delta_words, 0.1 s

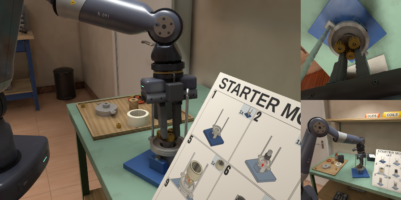R 42 286 565, 4 99 -13, 96 0 29, 18. Camera 394, 0 35 94, 100 1 0

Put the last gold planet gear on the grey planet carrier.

R near 1 open 15
